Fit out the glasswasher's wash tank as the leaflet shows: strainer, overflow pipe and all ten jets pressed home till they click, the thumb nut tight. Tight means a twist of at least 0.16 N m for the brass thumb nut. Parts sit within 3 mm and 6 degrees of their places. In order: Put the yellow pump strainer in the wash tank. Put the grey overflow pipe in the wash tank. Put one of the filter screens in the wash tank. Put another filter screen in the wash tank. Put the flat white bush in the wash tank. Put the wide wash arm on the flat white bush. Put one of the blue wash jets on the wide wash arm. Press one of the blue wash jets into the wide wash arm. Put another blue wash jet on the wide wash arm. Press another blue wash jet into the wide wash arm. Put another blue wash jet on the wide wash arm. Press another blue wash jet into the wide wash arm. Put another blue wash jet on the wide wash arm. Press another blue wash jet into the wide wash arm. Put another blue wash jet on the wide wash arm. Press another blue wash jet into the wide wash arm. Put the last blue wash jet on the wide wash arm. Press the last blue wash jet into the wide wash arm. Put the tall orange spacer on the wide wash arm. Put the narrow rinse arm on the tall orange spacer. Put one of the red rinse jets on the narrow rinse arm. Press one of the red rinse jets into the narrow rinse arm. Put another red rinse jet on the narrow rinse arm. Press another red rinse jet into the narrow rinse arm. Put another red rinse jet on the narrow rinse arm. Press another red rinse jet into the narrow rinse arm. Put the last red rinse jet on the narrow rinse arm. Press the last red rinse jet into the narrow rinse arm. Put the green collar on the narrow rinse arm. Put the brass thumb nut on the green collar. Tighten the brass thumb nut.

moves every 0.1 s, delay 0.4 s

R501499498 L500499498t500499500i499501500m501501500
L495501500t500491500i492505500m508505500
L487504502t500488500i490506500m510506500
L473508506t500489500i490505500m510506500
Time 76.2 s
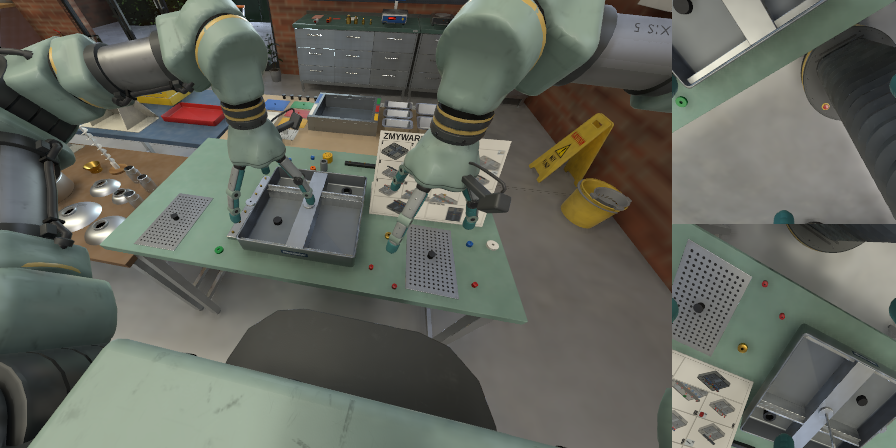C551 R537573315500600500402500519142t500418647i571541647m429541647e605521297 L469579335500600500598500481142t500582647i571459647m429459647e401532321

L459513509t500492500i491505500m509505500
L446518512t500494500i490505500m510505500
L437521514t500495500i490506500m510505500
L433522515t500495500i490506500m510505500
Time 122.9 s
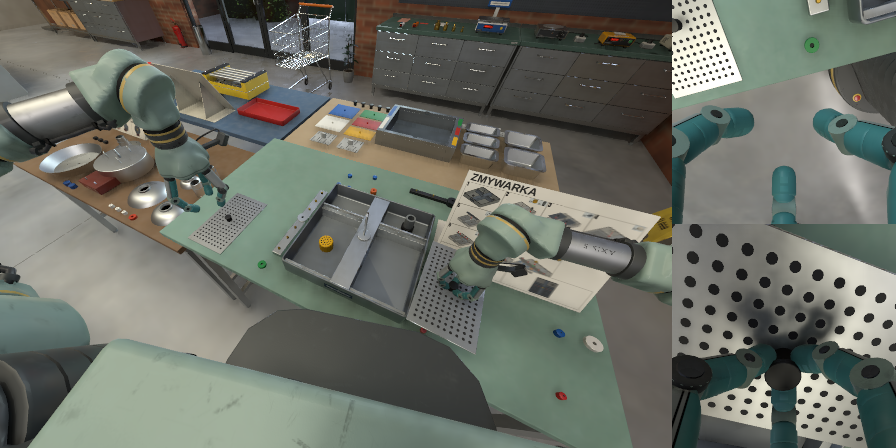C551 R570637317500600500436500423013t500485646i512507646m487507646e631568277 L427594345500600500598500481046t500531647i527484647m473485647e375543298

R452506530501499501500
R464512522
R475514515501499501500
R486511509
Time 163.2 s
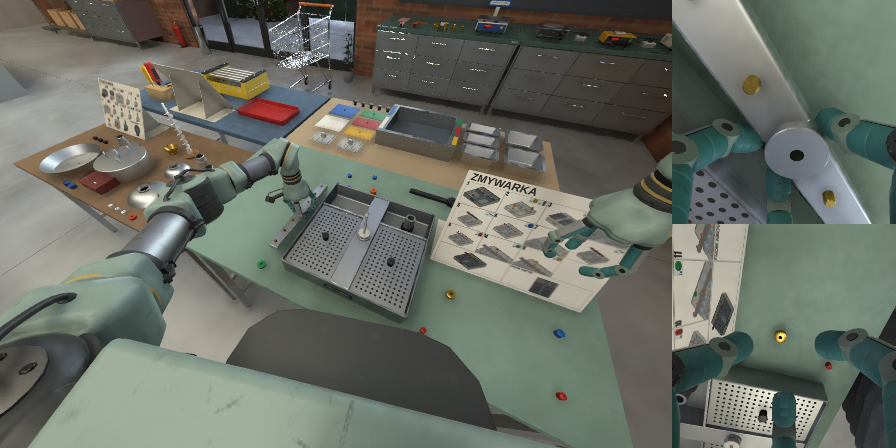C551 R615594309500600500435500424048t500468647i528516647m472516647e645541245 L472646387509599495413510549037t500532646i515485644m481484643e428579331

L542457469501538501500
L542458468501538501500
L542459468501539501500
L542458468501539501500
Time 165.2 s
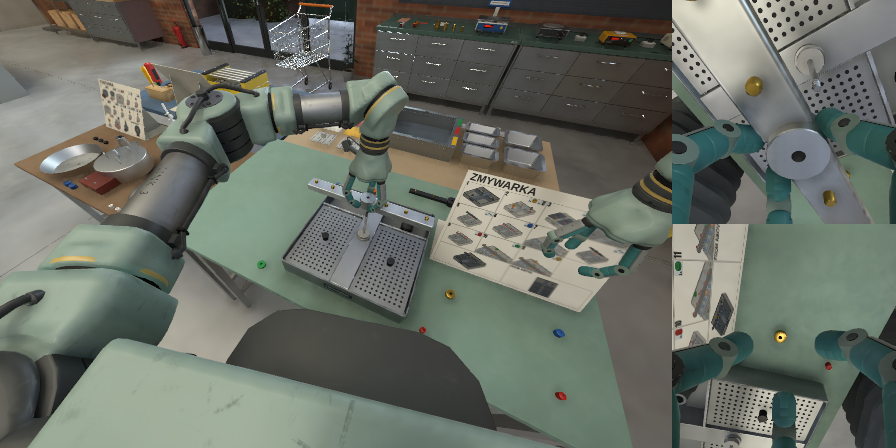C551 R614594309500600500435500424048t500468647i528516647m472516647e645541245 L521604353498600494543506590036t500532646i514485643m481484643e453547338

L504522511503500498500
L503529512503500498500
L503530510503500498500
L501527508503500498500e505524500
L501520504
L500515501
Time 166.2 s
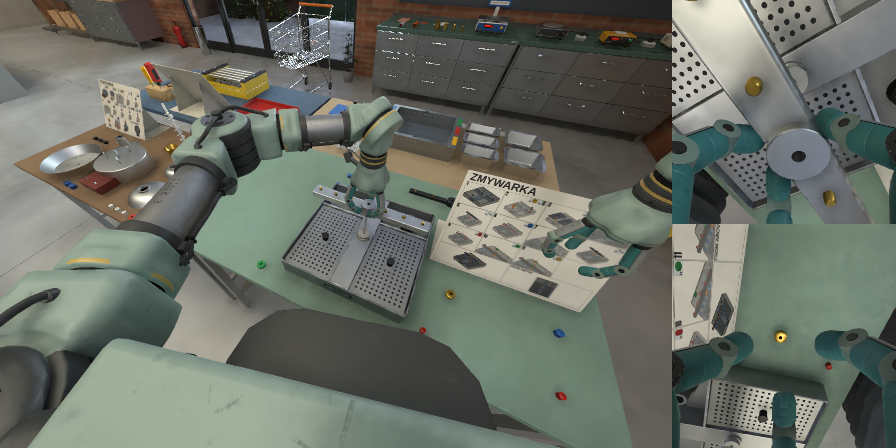C551 R614594309500600500435500424048t500468647i528516647m472516647e645541245 L523617359501600499543501590036t500532646i514485643m481484643e454557338

hold
hold
L498502498
L498506498
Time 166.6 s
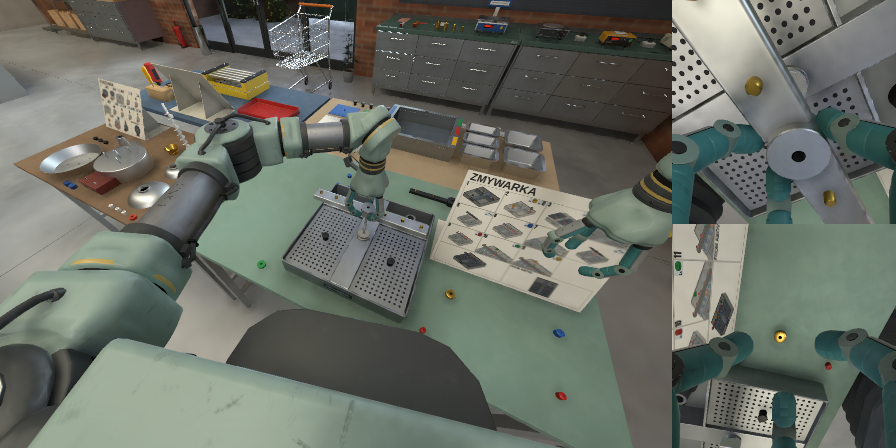C551 R615594309500600500435500424048t500468647i528516647m472516647e645541245 L523619359501600499543501590036t500532646i514485643m481484643e455558338

L498509498
L499508499
hold
hold
hold
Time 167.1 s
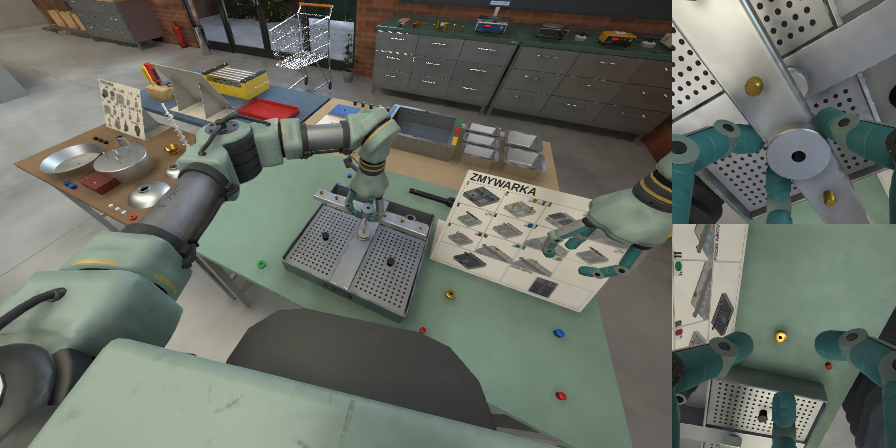C551 R615594309500600500435500424048t500468647i528516647m472516647e645541245 L523621359501600499543501590036t500532646i514485643m482484643e454559338

hold
hold
L499505498
L499514498
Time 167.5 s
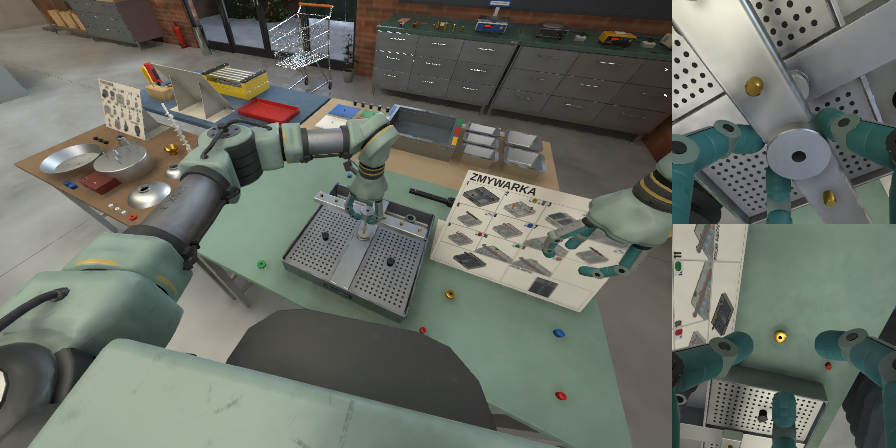C551 R615594309500600500435500424048t500468647i528516647m472516647e645541245 L523623359501600499543501590036t500532646i514485643m482484643e455560338

L499527498
L499536499i493511495
L499539499
L499537499
L499529499
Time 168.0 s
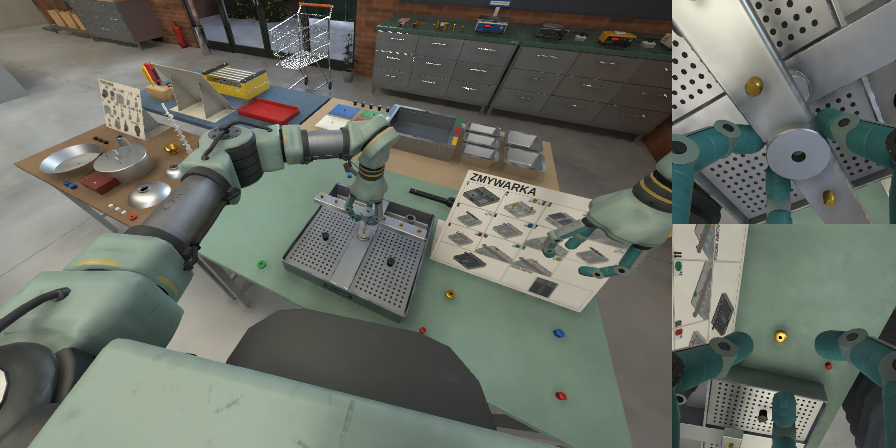C551 R615594309500600500435500424048t500468647i528516647m472516647e645541245 L523626359501600499543501590035t500532646i514485643m482484643e455563338

L499522499
L499515498
L499510499
hold
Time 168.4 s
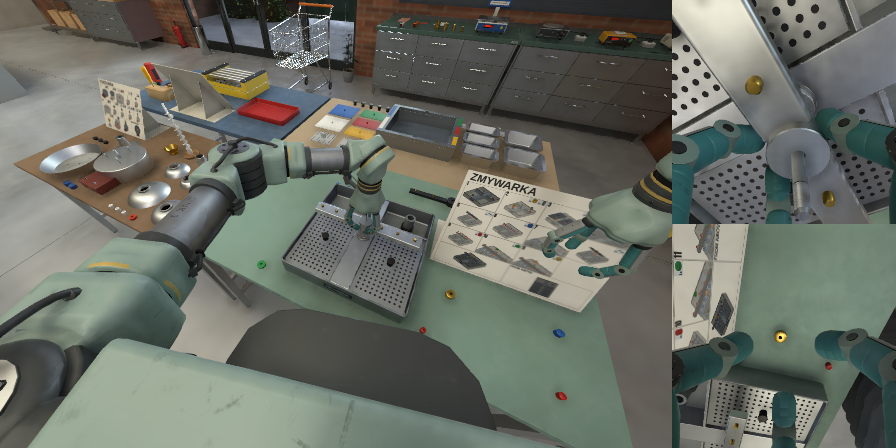C551 R615594309500600500435500424048t500468647i528516647m472516647e645541245 L523637359501600499543501590035t500532646i514485643m482484643e456570336

hold
Lm505511497
hold
hold
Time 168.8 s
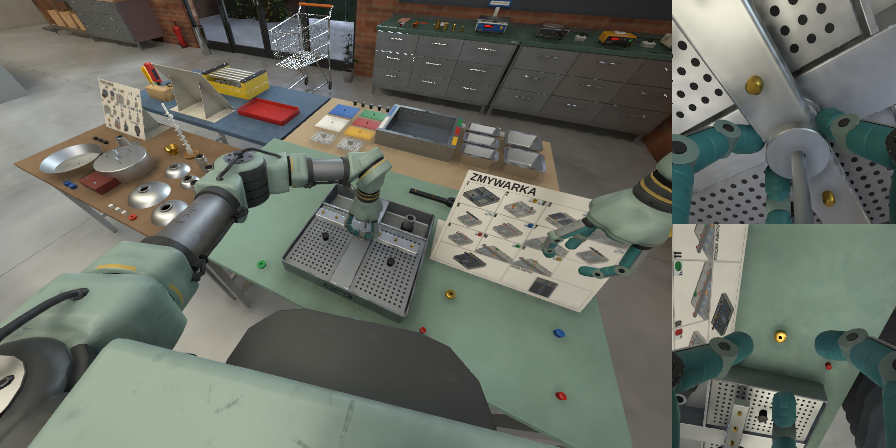C551 R615594309500600500435500424048t500468647i528516647m472516647e645541245 L523642359501600499543501590035t500532646i514485643m482484643e456573336

L499500499t500491497i496506498m503505498
Lt500499500i499500500m501500500
Lt500502500i501499500m499499500
Lt500503500i503499500m497499500
Lt500504500i504499500m496499500
L498499499t500508500i514495502m489497502
Li519493503m485496503
Lt500503500i516497503m487497503
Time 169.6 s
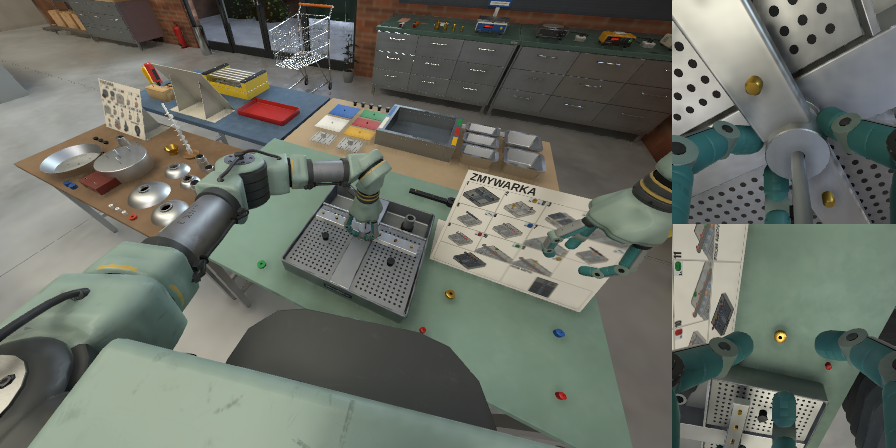C551 R615594309500600500434500424048t500468647i528516647m472516647e645541245 L523643359501600499543500590038t500534647i514483643m482483643e456573336

Lm492499501
Lm497500501
Li502501500
Lm499500500
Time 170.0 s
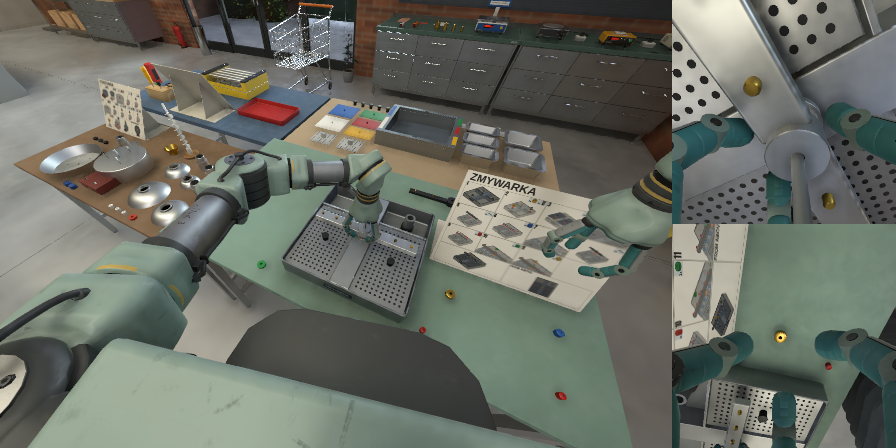C551 R614594309500600500435500424048t500468647i528516647m472516647e645541245 L523643359501600499543501590063t500542647i531478646m468479646e456573336

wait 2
L499494499
L499485498
L499471498
L499457498
L498445497
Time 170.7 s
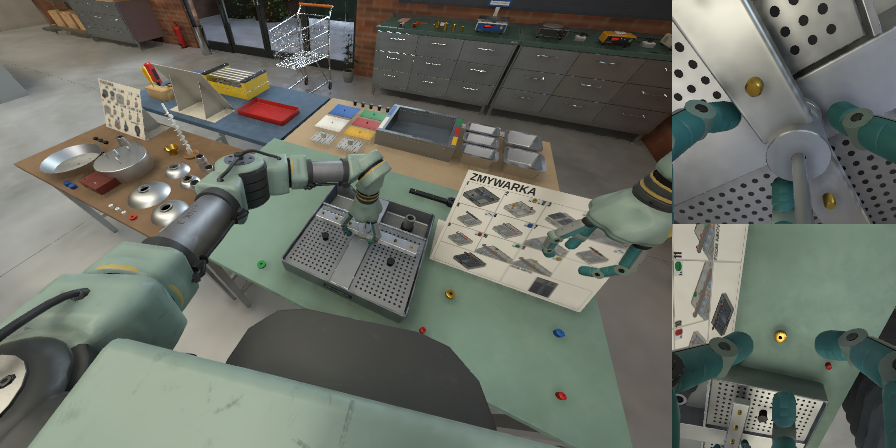C551 R614594309500600500435500424048t500468647i528516647m472516647e645541245 L522643359501600499543501590066t500541647i535480646m465479646e456573336

L498438495
L498439493
L498446491
L497456490
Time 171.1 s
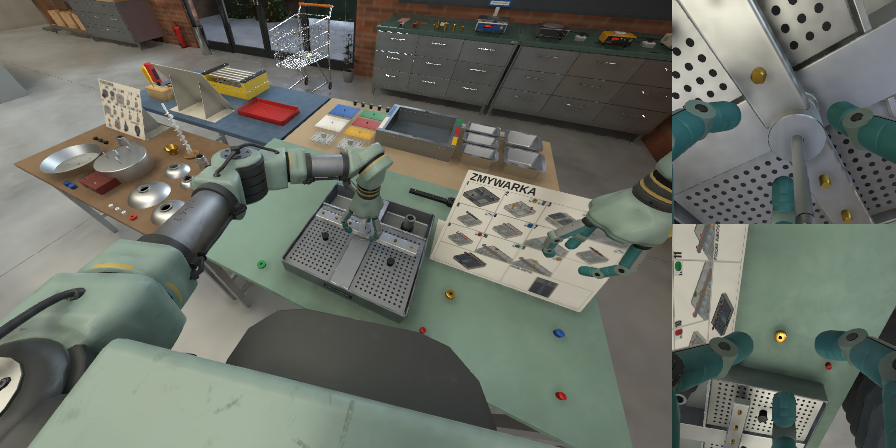C551 R614594309500600500435500424048t500468647i528516647m472516647e645541245 L523635359501600499543500590066t500541647i535480646m465479646e455566337

L497468490e501483501
L497478492e501490501
Le502496500
hold
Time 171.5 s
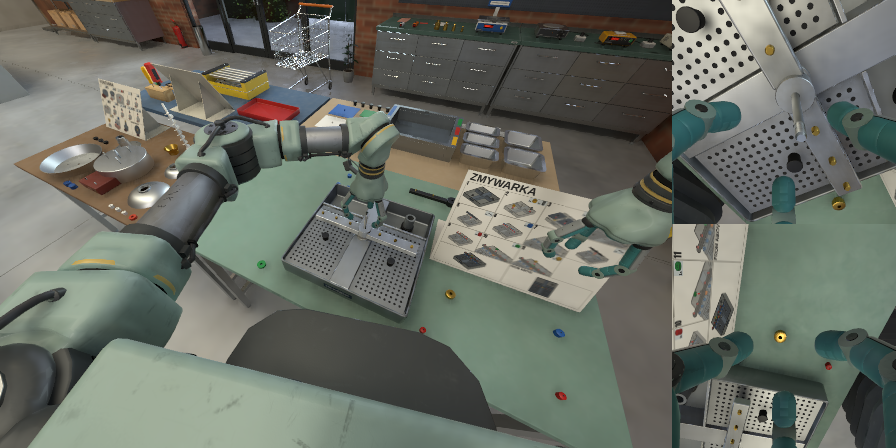C551 R614594309500600500435500424048t500468647i528516647m472516647e645541245 L522616357501600499543500590066t500541647i535480646m465479646e453555338

hold
hold
hold
B500498499
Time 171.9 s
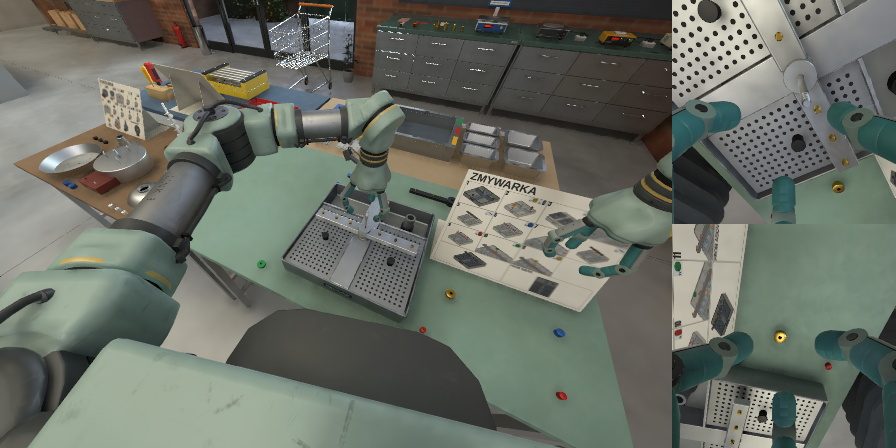C551 R615594309500600500434500424048t500468647i528516647m472516647e645541245 L522610355501600499543500590066t500541647i535480646m465479646e453552338

B499494498
B497486495
B495478493
B494470490
B493463488
